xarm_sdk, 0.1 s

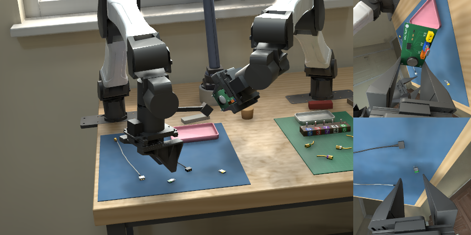R 473 -187 844, 3 -10 -99, 87 49 -2, 44. L 351 -40 931, -41 -69 -60, 45 42 -79, 45. Camera 1590 -248 1398, -93 7 -37, 11 99 -7
right.set_servo_cartesian([472.8, -187.0, 843.7, -178.9, 5.9, 119.2])
right.set_gripper_position(499)
left.set_servo_cartesian([351.1, -40.4, 931.4, -127.1, 7.9, 143.2])
left.set_gripper_position(509)

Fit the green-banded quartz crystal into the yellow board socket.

right.set_servo_cartesian([470.7, -177.1, 842.6, -179.0, 5.9, 119.1])
left.set_servo_cartesian([354.2, -37.5, 944.3, -121.6, 6.9, 146.8])
left.set_gripper_position(396)
